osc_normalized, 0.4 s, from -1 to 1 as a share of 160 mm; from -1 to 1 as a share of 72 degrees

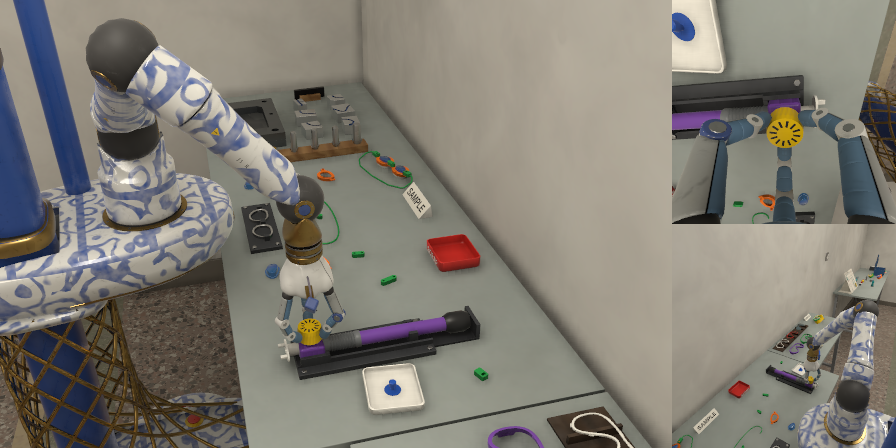R 284 -322 69, 0 0 -100, -75 66 0, 35, tips 0 -25 146, 24 13 146, -21 13 146. Base. Camera 47 -1231 819, 27 82 -50, 94 -33 -5

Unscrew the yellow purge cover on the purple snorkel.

[-0.003, -0.002, -0.002, -0.002, 0.001, -0.314, 0.44, 0.000, -0.095, 0.032, 0.114, 0.065, 0.052, -0.108, 0.063, 0.052, 0.000, 0.000, 0.000]
